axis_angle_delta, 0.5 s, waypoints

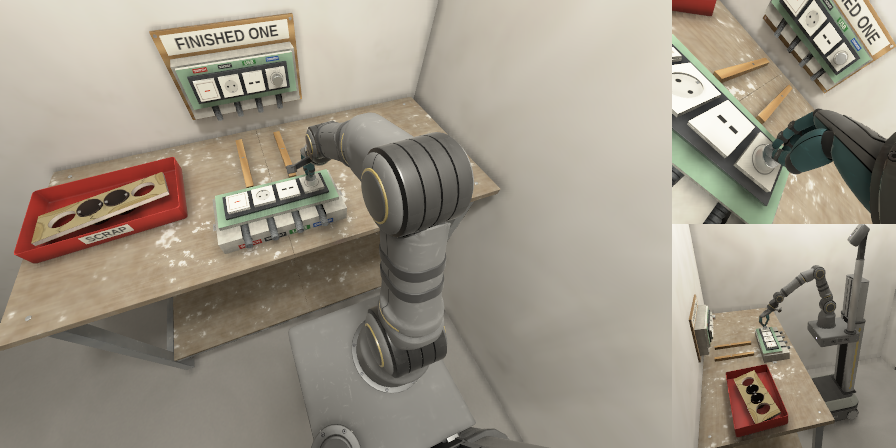R 535 18 117, 0 0 -100, 100 0 0, 0, tips 14 37 102, 20 49 105, 5 46 104. Base. Camera 7 134 642, 54 -19 -82, -34 -94 0

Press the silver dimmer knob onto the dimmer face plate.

position: 0.1 0.0 -0.3; rotation: -0.54 0.33 -0.77 0.5; gripper: 1.0; thumb: -0.1 -0.9 0.2; index: 0.0 0.1 0.0; middle: 0.1 0.4 0.1
